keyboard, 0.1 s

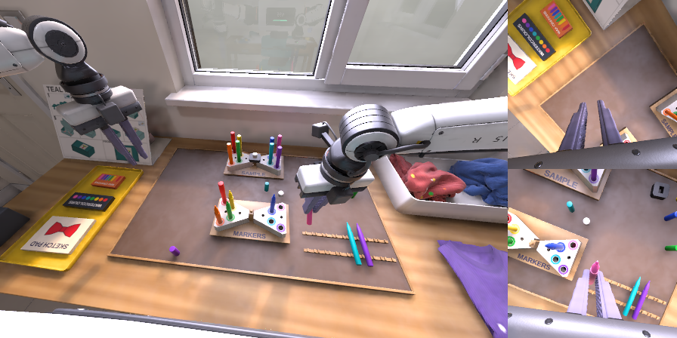R 149 393 229, -2 99 13, 99 0 13, 12. L -322 318 342, 0 100 0, 58 0 81, 21. Base. Camera 528, 0 73 68, 100 0 0

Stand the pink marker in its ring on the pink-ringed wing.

R> a7 w5 i4 q1 j1 x12
